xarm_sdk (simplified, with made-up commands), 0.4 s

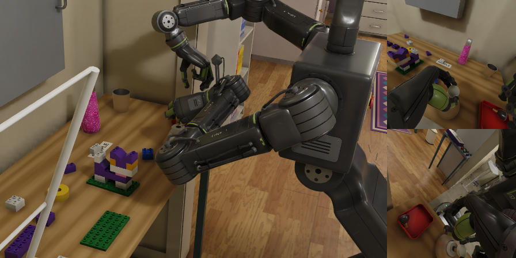R 448 -190 163, 0 3 -100, -92 -39 -1, 32, tips 15 24 124, 23 70 125, 7 71 126, -10 41 66, -21 39 60. L 446 -73 115, 48 -53 -70, -72 -70 4, 25, tips 14 -24 124, 25 -63 126, 7 -65 125, -10 -43 56, -22 -42 51. Base. Camera -83 1178 771, 32 -83 -46, -92 -39 7
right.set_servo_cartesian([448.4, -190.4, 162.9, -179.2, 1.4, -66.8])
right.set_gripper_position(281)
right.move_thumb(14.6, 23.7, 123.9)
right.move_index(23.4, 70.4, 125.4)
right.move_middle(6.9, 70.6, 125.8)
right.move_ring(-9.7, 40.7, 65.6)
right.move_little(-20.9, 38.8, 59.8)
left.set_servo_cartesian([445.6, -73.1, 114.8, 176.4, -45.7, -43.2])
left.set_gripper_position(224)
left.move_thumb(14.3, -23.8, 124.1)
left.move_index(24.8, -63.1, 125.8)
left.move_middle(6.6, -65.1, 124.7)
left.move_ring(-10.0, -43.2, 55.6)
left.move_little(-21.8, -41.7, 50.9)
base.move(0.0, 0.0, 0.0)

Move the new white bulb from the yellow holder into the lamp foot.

right.set_servo_cartesian([448.3, -190.5, 162.9, -179.3, 1.3, -66.8])
right.set_gripper_position(280)
right.move_thumb(14.4, 23.4, 123.9)
right.move_index(23.9, 70.0, 125.4)
right.move_middle(6.9, 69.9, 125.8)
right.move_ring(-9.8, 40.6, 65.0)
right.move_little(-20.7, 38.8, 59.9)
left.set_servo_cartesian([445.3, -72.6, 101.4, 173.5, -45.0, -41.2])
left.set_gripper_position(94)
left.move_thumb(16.6, -44.1, 119.0)
left.move_index(22.3, -52.3, 122.2)
left.move_middle(6.1, -57.0, 121.7)
left.move_ring(-10.2, -43.5, 55.3)
left.move_little(-21.4, -41.7, 51.0)
base.move(0.0, -0.1, 0.0)
